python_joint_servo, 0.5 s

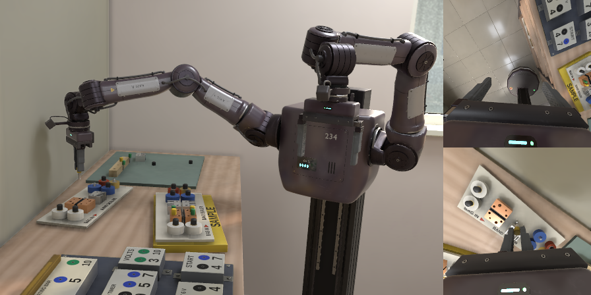R joints -41 136 -16 49 -54 67 109, 441 -686 133, 0 0 -100, -41 -91 0, 13. L joints 157 5 -143 76 -84 72 130, 494 137 318, 0 0 -100, 0 -100 0, 110. Torso joints 612. Base. Camera 1520 465 560, -84 -49 -22, -51 86 5
right.servo_j([-0.720, 2.380, -0.276, 0.853, -0.947, 1.171, 1.906])
right.gripper.move(0.013)
left.servo_j([2.733, 0.093, -2.488, 1.322, -1.468, 1.253, 2.268])
left.gripper.move(0.110)
torso.move(0.612)
base.move(0.000, 0.000, 0.000)

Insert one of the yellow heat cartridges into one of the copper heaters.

right.servo_j([-0.951, 2.419, -0.109, 0.724, -0.866, 1.186, 2.051])
right.gripper.move(0.009)
left.servo_j([2.736, 0.095, -2.485, 1.326, -1.469, 1.252, 2.270])
